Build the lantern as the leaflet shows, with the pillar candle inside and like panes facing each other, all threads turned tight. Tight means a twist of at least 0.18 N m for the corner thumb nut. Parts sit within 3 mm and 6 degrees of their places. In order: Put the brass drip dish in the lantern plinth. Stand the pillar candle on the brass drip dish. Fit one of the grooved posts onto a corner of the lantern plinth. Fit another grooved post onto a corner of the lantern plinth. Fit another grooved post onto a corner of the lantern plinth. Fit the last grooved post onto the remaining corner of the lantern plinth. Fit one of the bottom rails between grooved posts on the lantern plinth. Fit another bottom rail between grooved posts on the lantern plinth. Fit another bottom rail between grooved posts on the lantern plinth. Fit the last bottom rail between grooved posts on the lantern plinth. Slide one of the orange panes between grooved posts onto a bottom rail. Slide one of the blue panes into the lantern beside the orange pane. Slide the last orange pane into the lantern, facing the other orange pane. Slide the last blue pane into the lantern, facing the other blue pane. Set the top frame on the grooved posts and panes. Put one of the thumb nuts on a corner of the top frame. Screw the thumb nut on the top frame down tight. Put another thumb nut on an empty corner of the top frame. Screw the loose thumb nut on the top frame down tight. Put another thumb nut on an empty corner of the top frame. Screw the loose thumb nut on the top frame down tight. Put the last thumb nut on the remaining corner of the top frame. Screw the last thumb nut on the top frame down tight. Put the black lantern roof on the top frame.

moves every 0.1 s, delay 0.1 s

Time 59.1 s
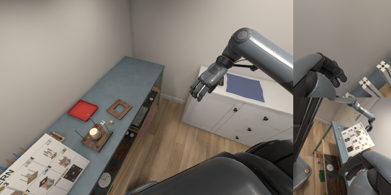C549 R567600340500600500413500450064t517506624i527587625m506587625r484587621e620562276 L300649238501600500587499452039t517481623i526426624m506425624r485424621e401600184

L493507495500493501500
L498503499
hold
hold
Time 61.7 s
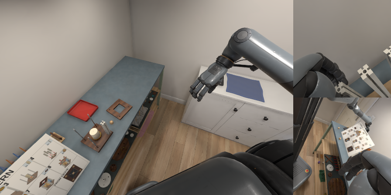C549 R567600340500600500413500450064t517506624i527587625m506587625r484587621e620562276 L296663236500600500592500460017t517469623i525435624m506435624r486439621e400603191

hold
L500488500
L500474500
L500459500
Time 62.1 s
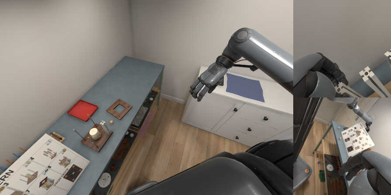C549 R567600340500600500413500450064t517506624i527587625m506587625r484587621e620562276 L296657236500600500592500460017t516469623i525436624m506435624r486440621e400602189

L501448500
L502440503
L504438507500501500500
L507438511500503500500
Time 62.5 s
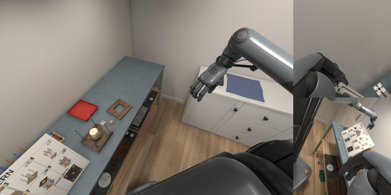C549 R567600340500600500413500450064t517506624i527587625m506587625r484587621e620562276 L297636237499600500591500459017t516469623i525436624m506435624r486440621e398598185

L510440516500506499500
L514443523500509499500e487481497
L519448529500511499500
L525456536500513499500
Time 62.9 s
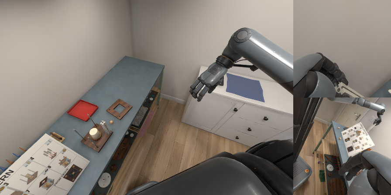C549 R567600340500600500413500450064t517506624i527587625m506587625r484587621e620562276 L304608247500600500586500448017t516469623i525436624m506435624r486440621e393589183

L530464542500515500500
L534475546500516500500
L536485549500517499500
L537493550501517499500
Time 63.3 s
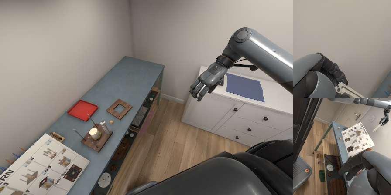C549 R567600340500600500413500450064t517506624i527587625m506587625r484587621e620562276 L317597264499600499573500432017t516469623i525436624m506435624r486440621e389587186

L538498549501516499500
L540503549500516500500
L541506548500516500500
L542508547501516499500e494499516
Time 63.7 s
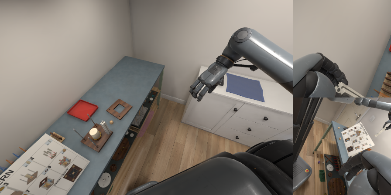C549 R567600340500600500413500450064t517506624i527587625m506587625r484587621e620562276 L336598288499600499552499414017t516469623i525436624m506435624r486440621e386586194

L542510546501516499500t503485496
L543511545501516500500
L544512544501516500500
L545513543501516500500
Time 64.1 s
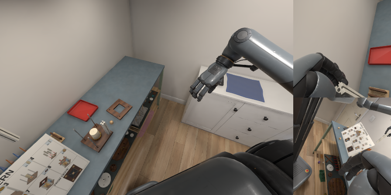C549 R567600340500600500413500450064t517506624i527587625m506587625r484587621e620562276 L356603307500600499530499404017t517469623i525436624m506435624r486440621e383587203

L545514543501516500500
L546514542501516499500
L548513540501516499500
L549513539501516500500
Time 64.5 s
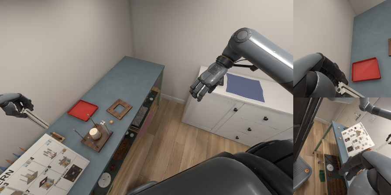C549 R567600340500600500413500450064t517506624i527587625m506587625r484587621e620562276 L376609325500600499506499400017t517469623i525436624m506435624r486440621e383589217

L549513538500517500500
L551512536500518500500
L551511534501519499500
L547509528501518499500
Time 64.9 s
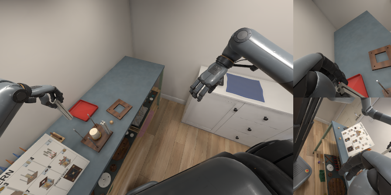C549 R567600340500600500413500450064t517506624i527587625m506587625r484587621e620562276 L398615341499600498479498402017t517469623i525436624m506435624r486440621e386591233

L539507522501517500500
L526505514501515500500
L514502507501511500500
hold
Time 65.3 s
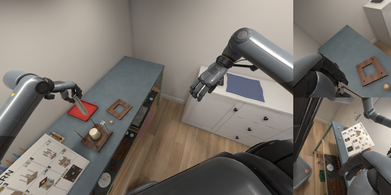C549 R566600340500600500413500450064t517506624i527587625m506587625r484587621e620562276 L410617348499600499458499409017t517469623i525436624m506435624r486440621e389591241

L501500499500501499500
L500500499
hold
hold
L499502501
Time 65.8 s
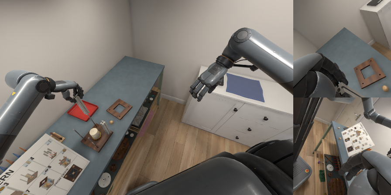C549 R567600340500600500413500450064t517506624i527587625m506587625r484587621e620562276 L411617348500600499457499410017t517469623i525436624m506435624r486440621e389592242

L498504501
L498505501
L499505501
L499505500
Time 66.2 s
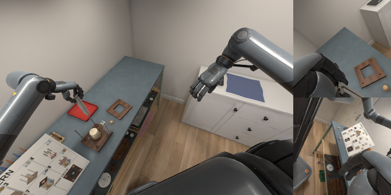C549 R567600340500600500413500450064t517506624i527587625m506587625r484587621e620562276 L410619348500600499457499410017t517469623i525436624m506435624r486440621e390592242

L499505500
L500505500
L500505500
L500505500
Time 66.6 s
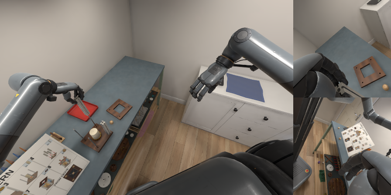C549 R567600340500600500413500450064t517506624i527587625m506587625r484587621e620562276 L410621348500600499457499410017t517469623i525436624m506435624r486440621e390593242

L500504500
L500502499
hold
L500500500
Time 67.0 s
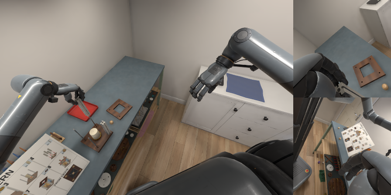C549 R567600340500600500413500450064t517506624i527587625m506587625r484587621e620562276 L410623348500600499457499410017t517469623i525436624m506435624r486440621e390593241

hold
L500501500
L500508500500501501500
L500516500
L501522500500501500500
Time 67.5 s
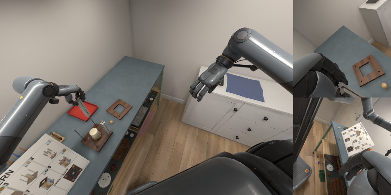C549 R567600340500600500413500450064t517506624i527587625m506587625r484587621e620562276 L410626348499600499456499410017t517469623i525436624m506435624r486440621e391594241

L501526499500501500500
L500530499500501500500
L500533500
L500534500
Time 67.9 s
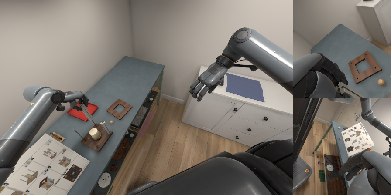C549 R567600340500600500413500450064t517506624i527587625m506587625r484587621e620562276 L410639348499600499455498411017t517469623i525436624m506435624r486440621e393598240

L500534499
L500534499
L501533500
L501531500
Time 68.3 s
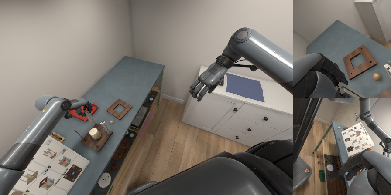C549 R567600340500600500413500450064t517506624i527587625m506587625r484587621e620562276 L410653348499600499455498411017t517469623i525436624m506435624r486440621e396601240

L500526499
L500518499
L501511499
hold
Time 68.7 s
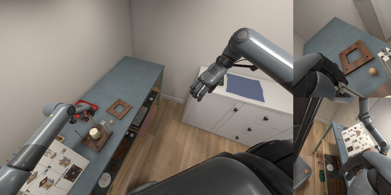C549 R567600340500600500413500450064t517506624i527587625m506587625r484587621e620562276 L410663348499600499455498411017t517469623i525436624m506435624r486440621e399603240

hold
L500502499t501489497i499507499m500504499
Lt501496499i500502500m500501500
Lt500501500i500499500m500499500r500499500
Lt500501500m500499500r500498500
Lt500502500i500498500m500498500r500497500
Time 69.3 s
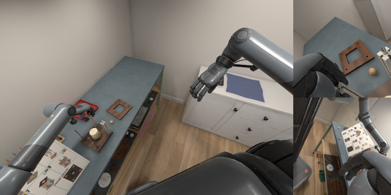C549 R567600340500600500413500450064t517506624i527587625m506587625r484587621e620562276 L410663348499600499455499411020t516470623i525434624m506434624r486440621e399604240

L500500500t500502500i500498500m500498500r500497500
Lt501507500i501494500m500494500r499493500
Lt501510500i501492500m500493500r499490500
Li501494500m500494500r499489500
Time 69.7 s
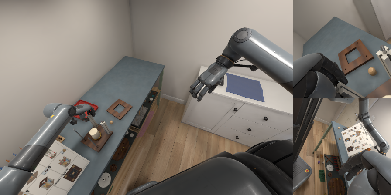C549 R567600340500600500413500450064t517506624i527587625m506587625r484587621e620562276 L410664348499600499455498411028t516474623i526430624m506430624r486435621e399604240

Lr499492500
Li500499500
Lm500499500
hold
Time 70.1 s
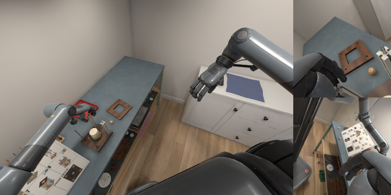C549 R567600340500600500413500450064t517506624i527587625m506587625r484587621e620562276 L410663348499600499455499411040t517481623i526425624m506425624r485425621e399604240

L500500500
L500498500
L500488500
L499476500
L496466499500498500500
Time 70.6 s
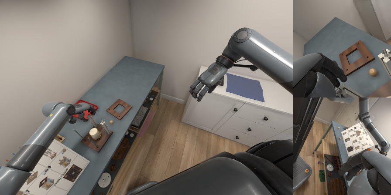C549 R567600340500600500413500450064t517506624i527587625m506587625r484587621e620562276 L410660348499600499455499411040t517481623i526425624m506425624r485425621e399603240

L491460496500494500500
L480460488500484500500
L468462480500474500500
L461463473500470500500
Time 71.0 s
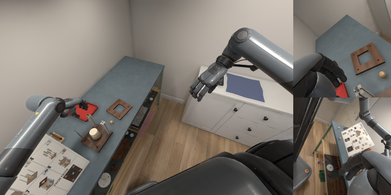C549 R567600340500600500413500450064t517506624i527587625m506587625r484587621e620562276 L401641343499600499477499403040t517481623i526425624m506425624r485425621e393600232

L457464470500470500500
L455466468500470500500
L454468467499470500500e496497475
L453471466499470500500
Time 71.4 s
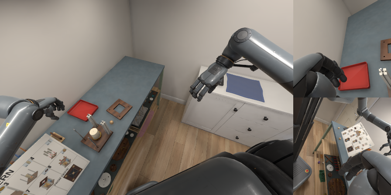C549 R567600340500600500413500450064t517506624i527587625m506587625r484587621e620562276 L385627332499600500517500401040t517481623i526425624m506425624r485425621e390599222

L453475464499470500500
L452479462499469500500
L451483460500468500500
L452488460500468500500
